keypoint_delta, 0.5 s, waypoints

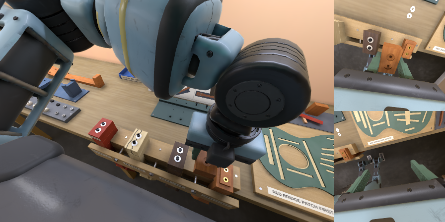R 403 144 -39, 0 100 0, 94 0 -34, 110. L 92 282 107, -1 100 1, 95 1 -32, 42. Base. Head 20 48. Camera 446, 0 74 67, 100 0 0

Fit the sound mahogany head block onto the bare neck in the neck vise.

R499500500500499500500499500 L499500500491499504510499497 B499487500
